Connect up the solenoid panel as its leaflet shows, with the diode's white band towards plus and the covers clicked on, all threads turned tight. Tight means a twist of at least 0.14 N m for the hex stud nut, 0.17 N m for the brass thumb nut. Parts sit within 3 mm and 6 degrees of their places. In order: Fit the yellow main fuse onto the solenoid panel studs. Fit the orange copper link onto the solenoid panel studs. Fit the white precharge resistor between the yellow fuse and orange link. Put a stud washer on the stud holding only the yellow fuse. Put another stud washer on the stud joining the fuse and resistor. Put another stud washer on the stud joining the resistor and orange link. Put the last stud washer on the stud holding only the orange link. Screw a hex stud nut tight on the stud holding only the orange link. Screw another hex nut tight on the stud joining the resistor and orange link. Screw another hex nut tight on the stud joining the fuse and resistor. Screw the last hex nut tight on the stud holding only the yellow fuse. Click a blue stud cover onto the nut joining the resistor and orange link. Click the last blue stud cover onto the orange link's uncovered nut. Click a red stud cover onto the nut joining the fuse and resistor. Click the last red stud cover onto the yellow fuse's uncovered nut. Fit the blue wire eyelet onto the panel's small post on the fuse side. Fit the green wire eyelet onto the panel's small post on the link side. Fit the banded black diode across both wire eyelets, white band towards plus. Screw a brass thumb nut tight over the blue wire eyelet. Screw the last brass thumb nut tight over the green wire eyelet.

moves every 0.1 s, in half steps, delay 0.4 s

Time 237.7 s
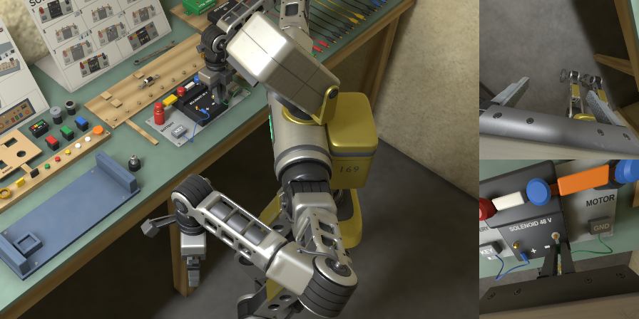C550 R497842598508599492567500574008e549762640 L487792431500600500495500600110e545743390

hold
hold
hold
R500486502502500500504
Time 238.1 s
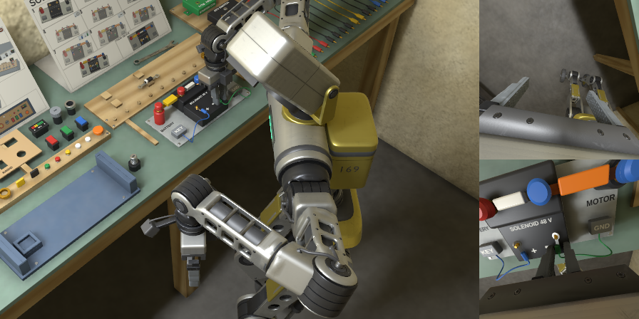C550 R497842598508599492567501574019e548762640 L487792431500600500495500600110e545743390

R497470505502498502500
R472458512503478504500
R445456525503456504500
R426464532503442504500
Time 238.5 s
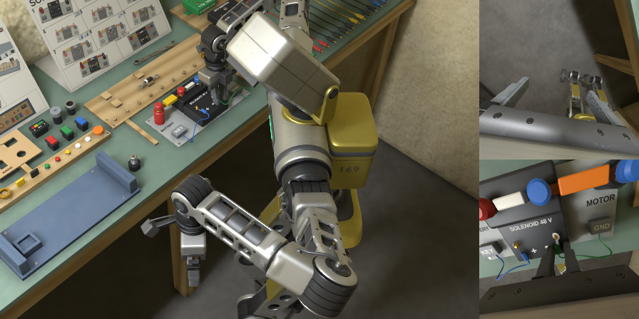C550 R497842598508599492567501574019e548762640 L487792431500600500495500600110e545743390

R418474535501434504500
R417486537501430504500
R415496539501430504500
R415508539501430504500
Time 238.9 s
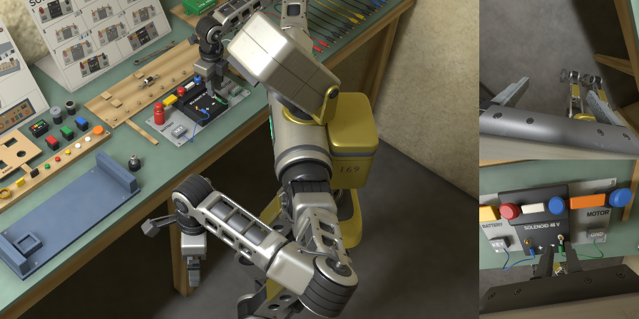C550 R491834601507600495554500584023e547764641 L487792431500600500495500600110e545743390

R417518537501432504500
R419528537501434506500
R423536536501436506500
R425540536501436504500
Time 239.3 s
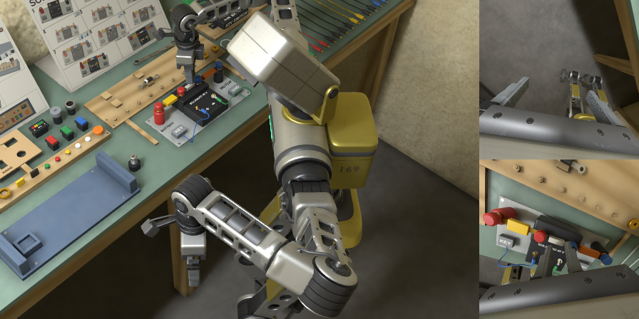C550 R473831609506600499506501600023e534774642 L487792431500600500495500600110e545743390

R428540533499440504500
R443532525499452504500
R460520518499468506500
R479510511501484504500
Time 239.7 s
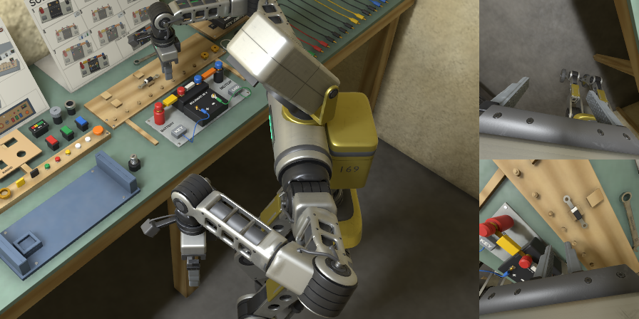C550 R455836617503600501457501590023e522784639 L487792431500600500495500600110e545743390

R494504503500494502500
hold
hold
R500510500
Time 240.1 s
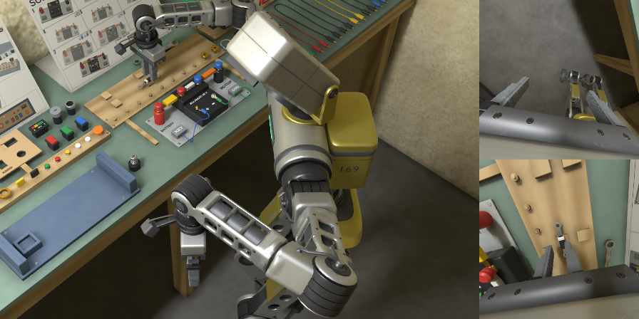C550 R443843623501600500428501569023e513790636 L487792431500600500495500600110e545743390

R500520500
R500522500
R500518502
hold
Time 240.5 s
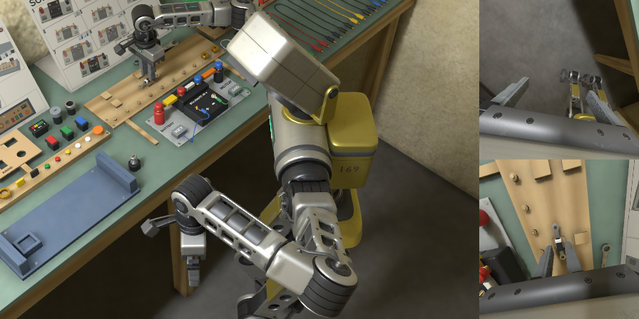C550 R442843623500600500426500567023e513790636 L487792431500600500495500600110e545743390

R500502500
hold
hold
R500500500500502500478
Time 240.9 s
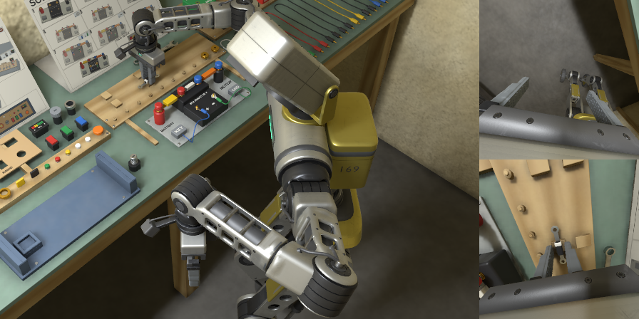C550 R442847623500600500426500567023e513791635 L487792431500600500495500600110e545743390

hold
hold
hold
R500490500
R500472500
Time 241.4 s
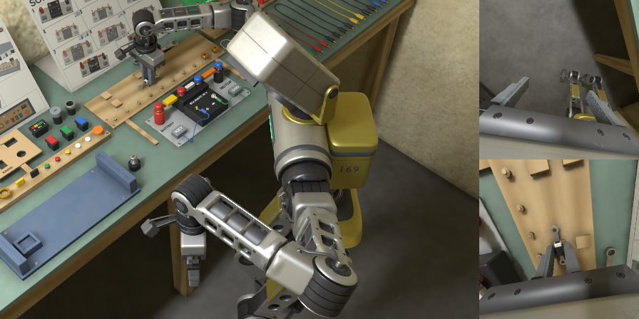C550 R442848623500600500426500568011e513791635 L487792431500600500495500600110e545743390

R515458492
R542454473
R565456460
R574458456
R576464454
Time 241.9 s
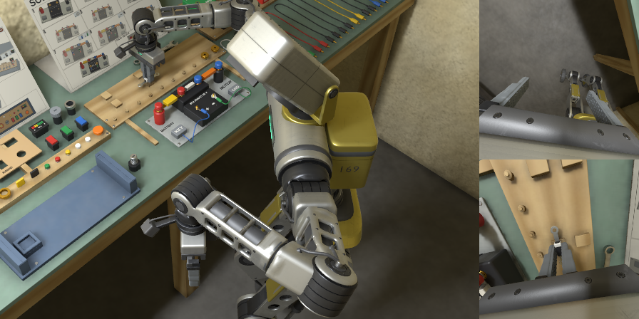C550 R442845623500600500426500568011e513791636 L487792431500600500495500600110e545743390

R578470452
R580478451
R582488451
R581502449
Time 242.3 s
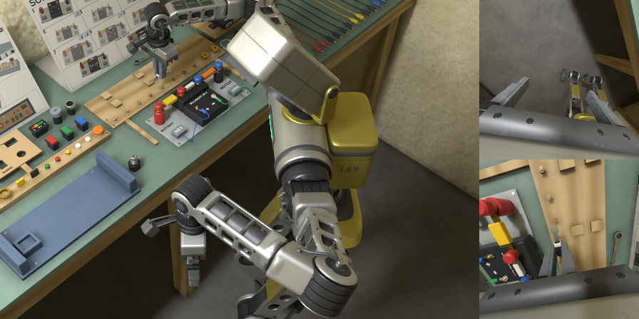C550 R454835616499600500426499568011e523783640 L487792431500600500495500600110e545743390

R578518452e540470500
R565528460
R544528473
R526520486
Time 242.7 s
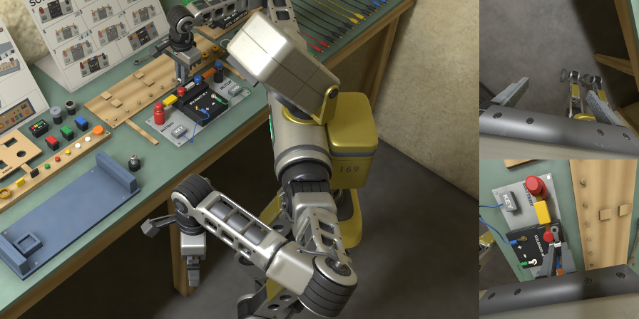C550 R471830606499600501426499568011e534774642 L487792431500600500495500600110e545743390

R509508495
hold
hold
R500510500
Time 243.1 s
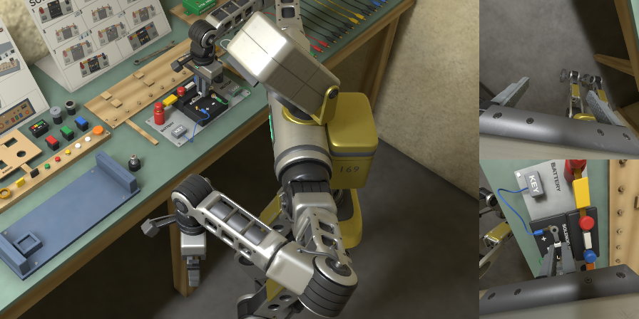C550 R485835597499600500426500568011e541769642 L487792431500600500495500600110e545743390

R500520500
R500520500
R500516500
R500516500
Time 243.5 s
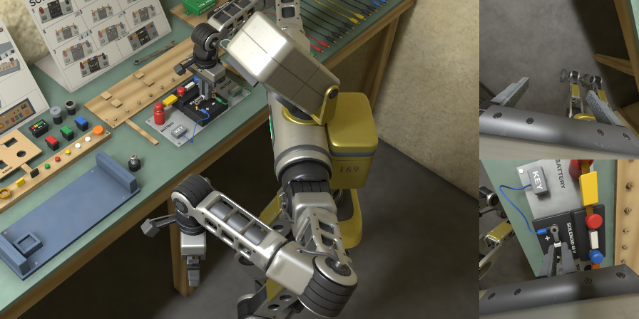C550 R486836596500600500427500568011e541768642 L487792431500600500495500600110e545743390

R498514500
R500508500
hold
R500502500
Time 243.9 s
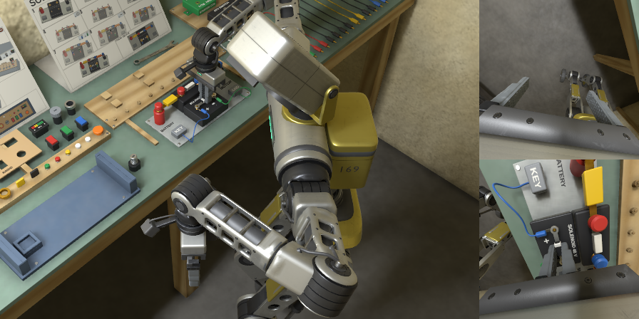C550 R487840596500600500426500568011e540769642 L487792431500600500495500600110e545743390

hold
R500502500500500500521
hold
hold
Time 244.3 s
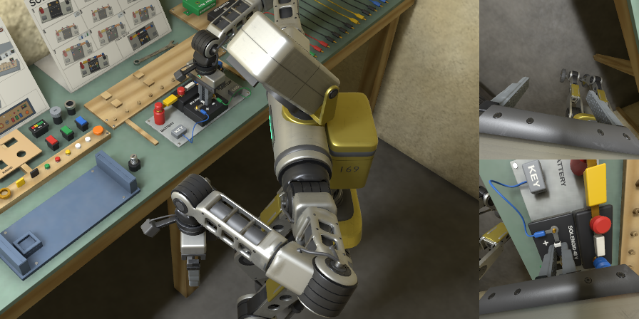C550 R486842596500600500426500568011e540769642 L487792431500600500495500600110e545743390

hold
R500496500
R500482500
R499464506500496500500
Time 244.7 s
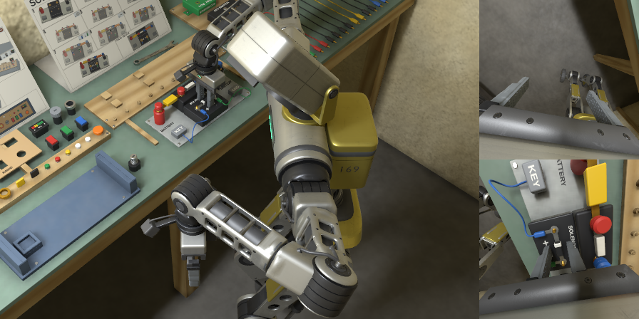C550 R486842596500600500426500568032e540769642 L487792431500600500495500600110e545743390

R497452535500484500500
R498450567500470500500
R497464589500460500500
R495484600500454500500
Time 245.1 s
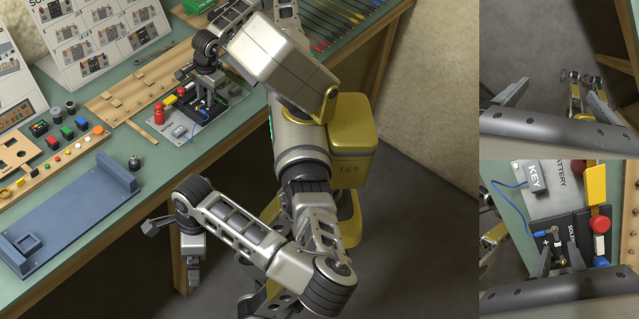C550 R486841596500600500426500568032e540769642 L487792431500600500495500600110e545743390

R494498604500452500500e531486491
R496502604500452500500e521496495
R495512602502452500500
R495524600502454500500
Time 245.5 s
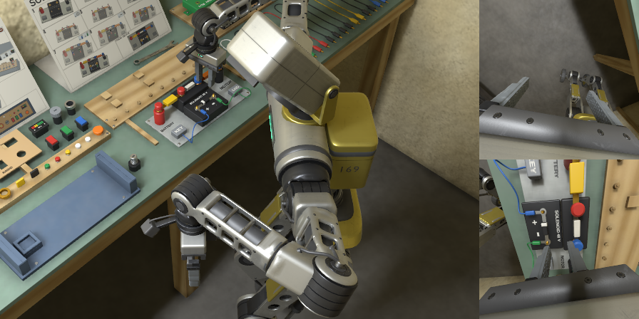C550 R486831609500600500414500552032e550761640 L487792431500600500495500600110e545743390

R496540592502456500500
R497548583500460500500
R498544565500468500500
R497532545502478502500
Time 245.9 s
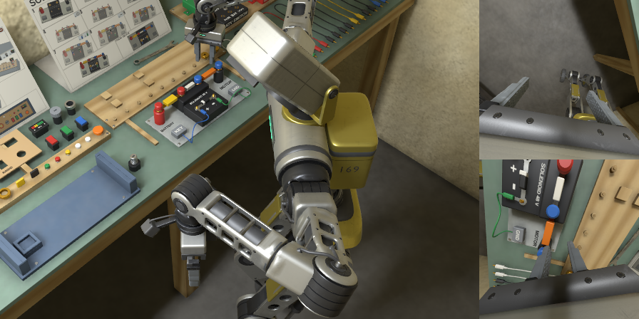C550 R485832632500600499402500519032e555759639 L487792431500600500495500600110e545743390

R497516523
R501504508502496500500
hold
R500500500500500500500
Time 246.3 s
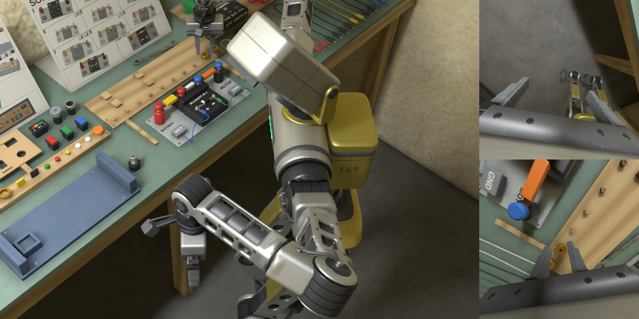C550 R484841650500600499401500490032e551762640 L487792431500600500495500600110e545743390

R500502500
R500512498
R500520498
R500514500
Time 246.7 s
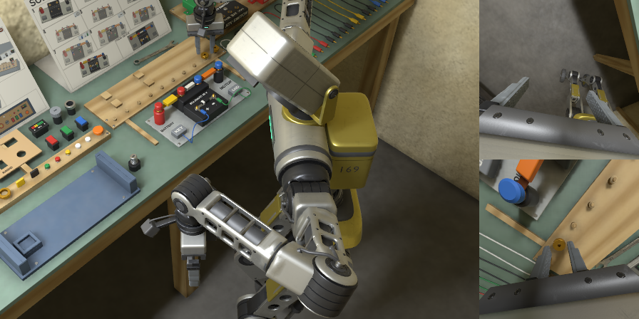C550 R484843653500600500401500485032e550762640 L487792431500600500495500600110e545743390

hold
hold
R500500500500500500468
hold
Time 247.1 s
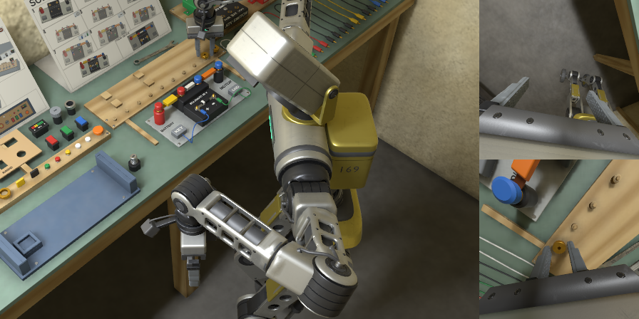C550 R484846653500600500401500485032e550763640 L487792431500600500495500600110e545743390

hold
hold
R500496498
R500480498
R499462494500496500500
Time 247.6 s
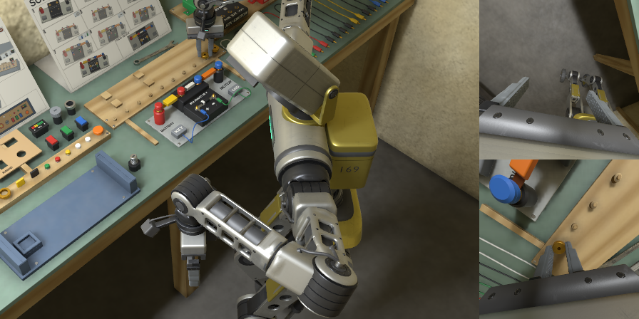C550 R484846653500600500401500485024e550763640 L487792431500600500495500600110e545743390

R497454468500470500500
R497452438500442500500
R496452420500426500500e514500498
R495454414500422500500
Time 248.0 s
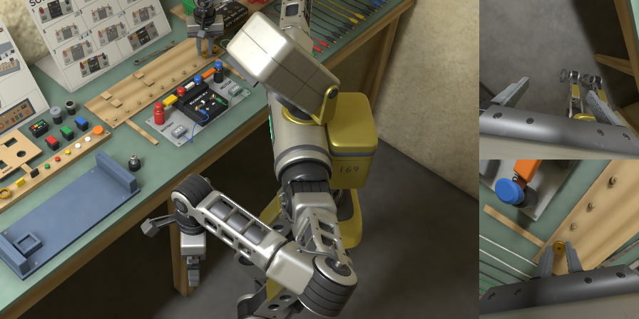C550 R484843653500600500401500484024e550762640 L487792431500600500495500600110e545743390

R494466410500418500500
R496478408500416498500
R494490406498414498500
R493498404498412500500
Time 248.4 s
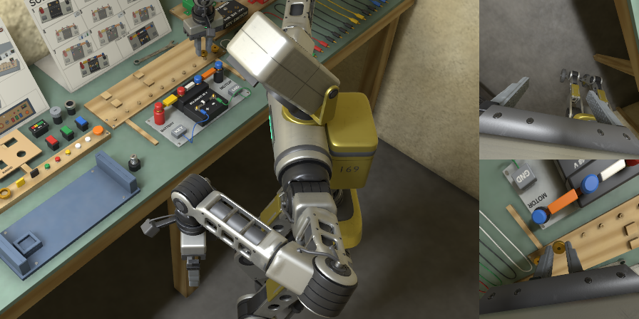C550 R483832639500600500418500443024e553761639 L487792431500600500495500600110e545743390

R495502404500410500500
R496504406500412500500
R494514410498416500500
R493526416498422500500
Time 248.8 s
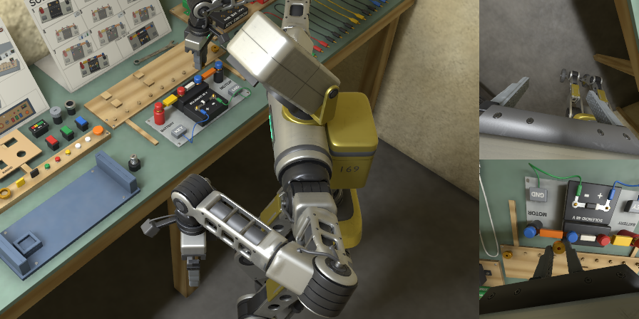C550 R482828618500600500469500405024e551763640 L487792431500600500495500600110e545743390

R496528434500440500500
R497522456500462500500
R499512478500482500500
R501504494500494500500
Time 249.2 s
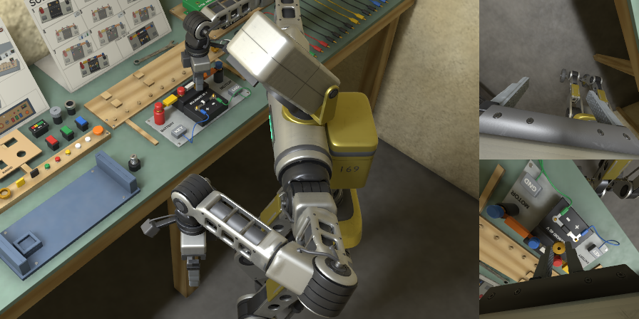C550 R481830598500600500534500406024e540770642 L487792431500600500495500600110e545743390

hold
hold
R498506500
R498512500
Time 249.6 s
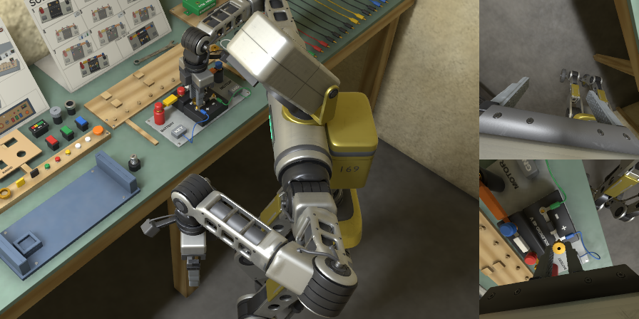C550 R480834589500600500557500418024e530777642 L487792431500600500495500600110e545743390

R500516500
R500514500
R500512500
R500512500
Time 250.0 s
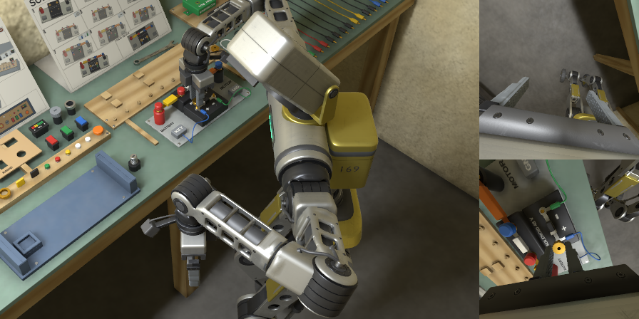C550 R480835590500600500557500418024e530777642 L487792431500600500495500600110e545743390

R500508500
hold
hold
R500502500500546500500
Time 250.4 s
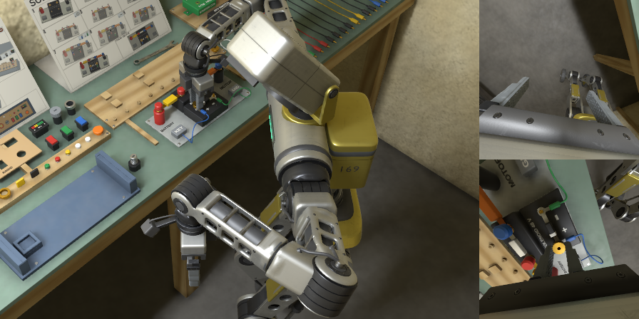C550 R480838590500600500557500418024e530778641 L487792431500600500495500600110e545743390

R500502500500594500500
R500502500498610500500
R498502500498612500500
R500502500500614500500
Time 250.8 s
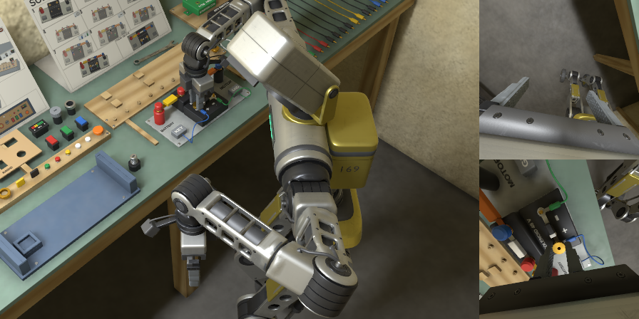C550 R480839590500600500553500415024e530778642 L487792431500600500495500600110e545743390

R500502500500614500500
R500502500498612500500
R500502502498612500500
R500502500500612500500
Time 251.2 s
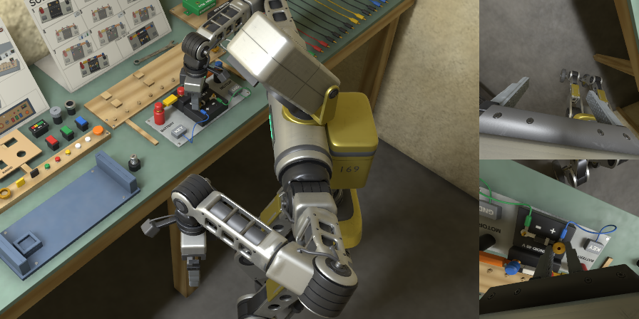C550 R480839590500600500474500403024e530778642 L487792431500600500495500600110e545743390

R500502500500612500500
R500502500498612500500
R500502500498614500500
R500502500500614500500
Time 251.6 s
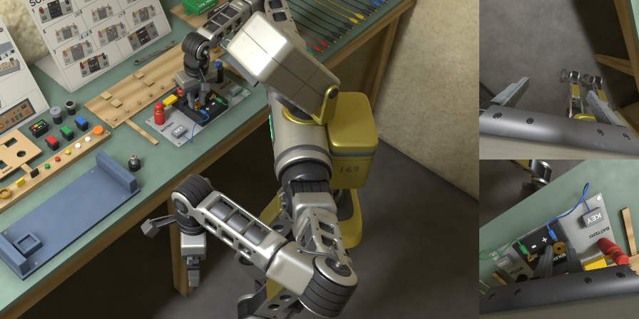C550 R480839590500600500411500455024e531778642 L487792431500600500495500600110e545743390

R500502500500612500500
R500502500500612500500
R500502500500612498500
R500502500500612498500
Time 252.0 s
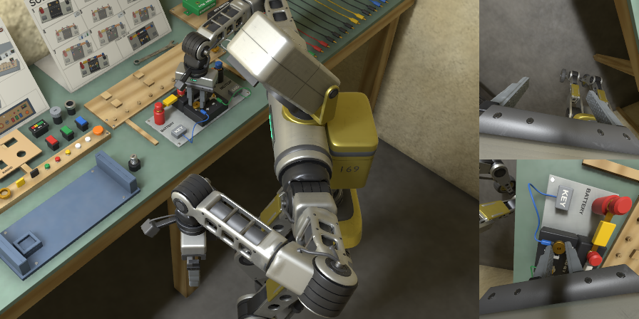C550 R480839590500600500407500537024e531777642 L487792431500600500495500600110e545743390

R500502500500612500500
R500502500500612500500
R500502500500612500500
R500502500500612500500
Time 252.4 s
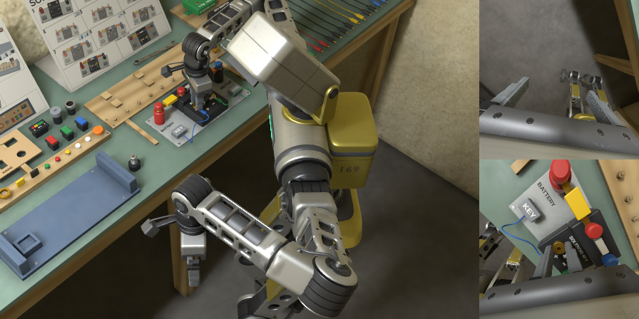C550 R480839590500600500466500594024e530778642 L487792431500600500495500600110e545743390

R500502500500604500500
R500502500500566500500
hold
hold
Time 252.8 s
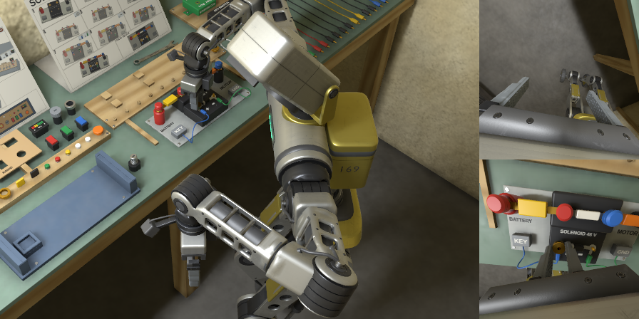C550 R480839590500600500548500588024e530778641 L487792431500600500495500600110e545743390

hold
R500500500500496500510
R498498500500486500506
R498496500500448500500
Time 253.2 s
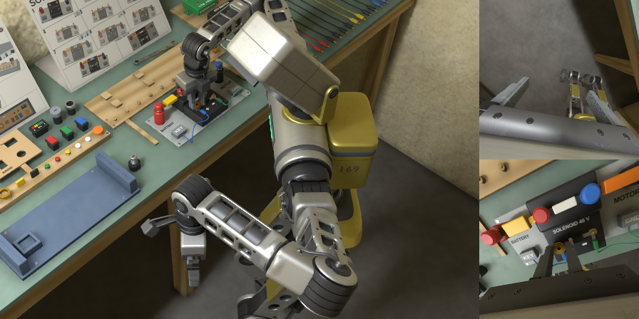C550 R480839590500600500578500562024e530778642 L487792431500600500495500600110e545743390

R500496500500408500500
R502498500500392500500
R500498500500388500500
R500498500500388500500
R500500500500388500500
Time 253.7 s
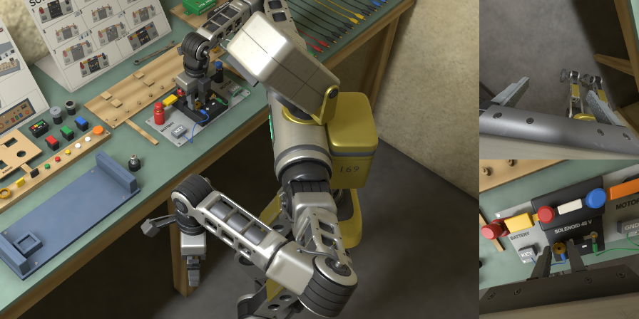C550 R480838590500600500566500575030e530778641 L487792431500600500495500600110e545743390

R500500500498388500500
R500500500498388500500
R500500500500388500500
R500500500500386502500
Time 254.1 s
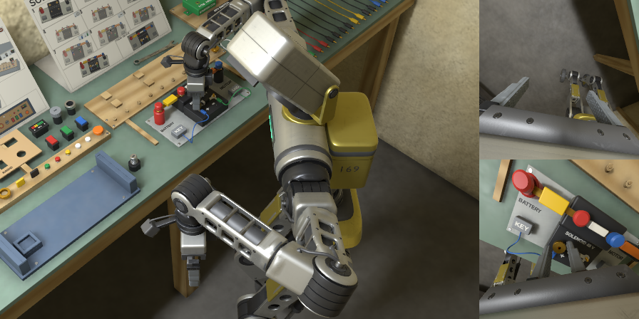C550 R480838590500600500488500599030e530778641 L487792431500600500495500600110e545743390

R500500500500386502500
R500500502500388500500
R500500500500388500500
R500500500500388500500
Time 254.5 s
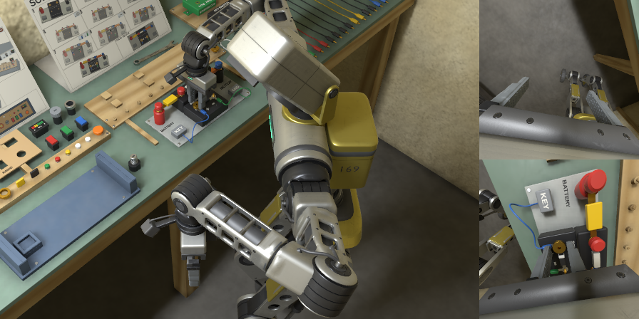C550 R480838590500600500418500557030e530778642 L487792431500600500495500600110e545743390

R500500500500388500500
R500500500500388500500
R500502500500388502500
R500502500500388502500
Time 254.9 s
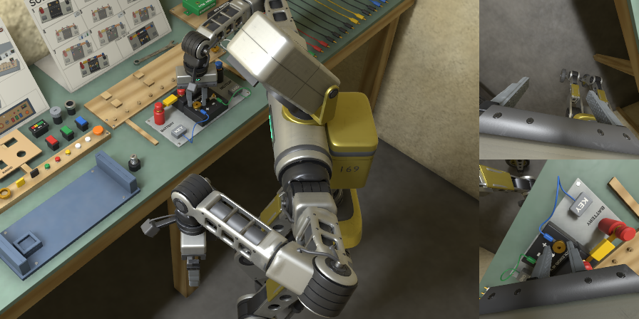C550 R480838590500600500403500475030e531778642 L487792431500600500495500600110e545743390

R500500500500388500500
R500500500500388500500
R500502500500388500500
R500504500502394500500
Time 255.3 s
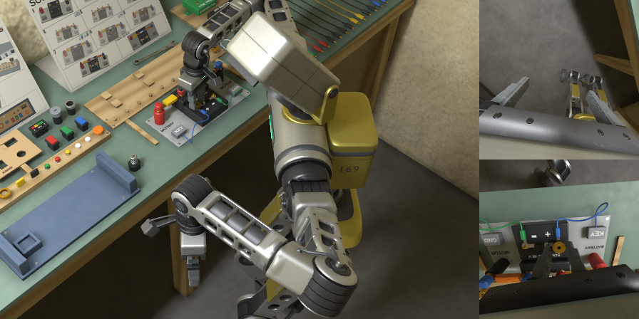C550 R480838590500600500455500411030e531778642 L487792431500600500495500600110e545743390

R500504500500434500500
R500502500500478500500
hold
R500500500500500500500
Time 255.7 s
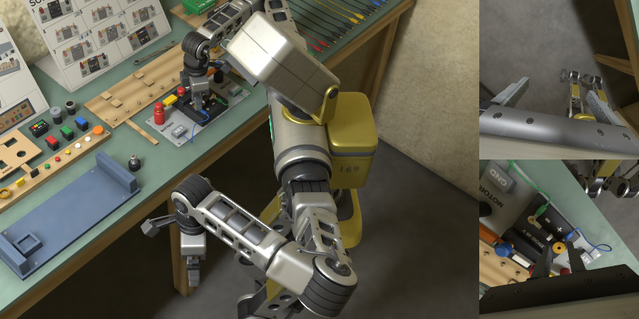C550 R480838590500600499537499407030e531778642 L487792431500600500495500600110e545743390

hold
hold
R500500500500504500471
R500500500500514500500
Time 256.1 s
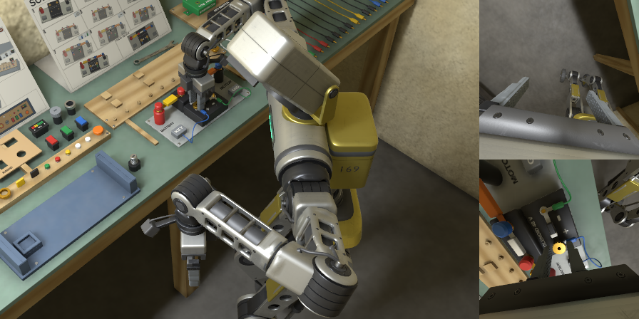C550 R480839590500600500562500422030e530778641 L487792431500600500495500600110e545743390

R500500500500552500500
R500500500500590500500
R500500500500608500500
R500500500500612500500
R500500500500614500500
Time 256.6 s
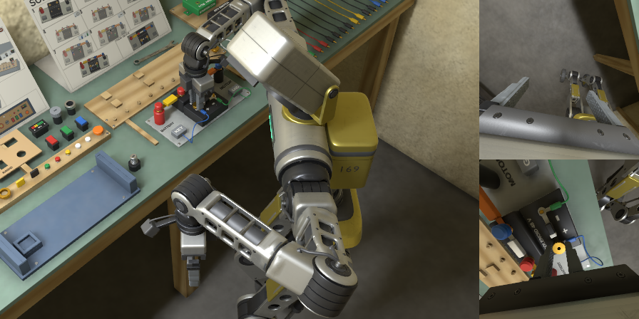C550 R480839590500600500554500416024e530778641 L487792431500600500495500600110e545743390

R500500500500614500500
R500500500500612500500
R500500500500612500500
R500500500500612500500
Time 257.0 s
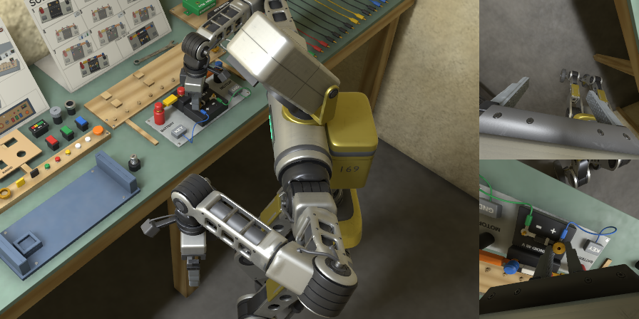C550 R480839590500600500477500403024e530778642 L487792431500600500495500600110e545743390

R500500500500612500500
R500500500500612500500
R500500500500612500500
R500500500498614500500
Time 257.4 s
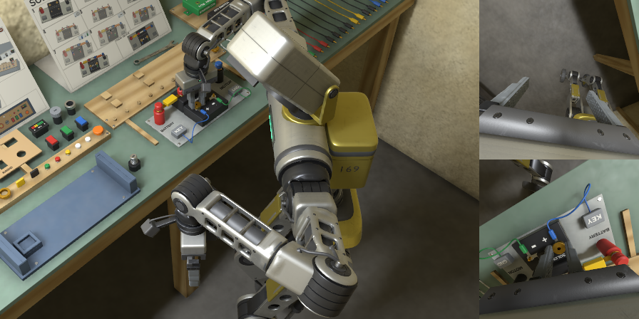C550 R480839590500600500411500453024e530778642 L487792431500600500495500600110e545743390

R500500500498614500500
R500500500500612498500
R500500500500612498500
R500500500500612500500
